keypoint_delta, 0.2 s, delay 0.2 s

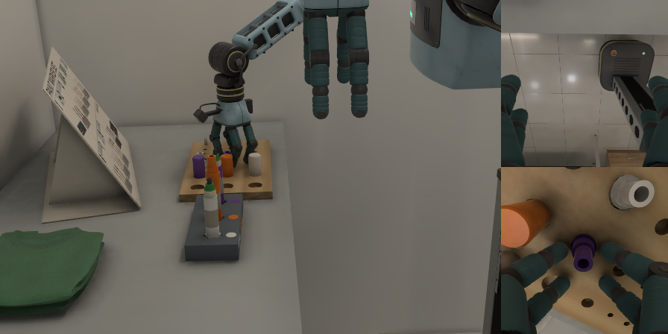R -59 523 1400, 0 100 0, -59 0 81, 28, tips 19 -22 131, 19 22 131, -19 22 131, -19 -23 131. L 80 183 686, 0 100 0, 2 0 100, 112, tips 19 66 131, 19 -66 131, -19 -66 131, -19 66 131. Base. Camera 560, -2 37 93, 100 4 0

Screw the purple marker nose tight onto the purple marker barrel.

R501499500492501510508501489t500507500i500493500m500491500r500508500 L500500500 B500500500
